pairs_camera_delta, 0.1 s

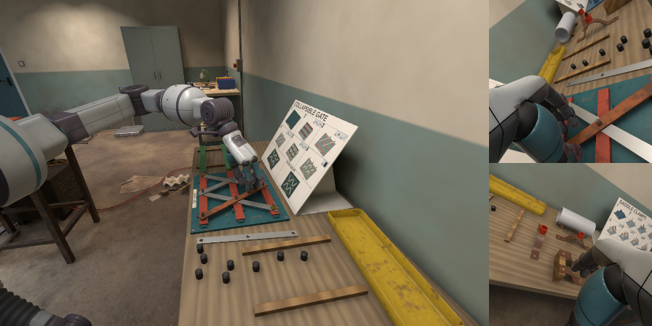R -183 207 163, 2 90 43, 99 5 -16, 119, tips 21 -14 152, 30 130 154, 6 130 155. L 6 66 712, 16 87 47, -64 -27 72, 27, tips 21 -35 153, 34 -82 155, 9 -82 155. Camera 424, -2 -90 -43

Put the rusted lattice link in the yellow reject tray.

R: position x=+0 y=+0 z=+0 | L: position x=+1 y=+11 z=-4 rotation rx=-0.5 ry=+0.4 rz=+0.3 grip=-1 thumb thumb_x=+0 thumb_y=+0 thumb_z=+0 index index_x=+0 index_y=-1 index_z=+0 middle middle_x=+0 middle_y=+0 middle_z=+0
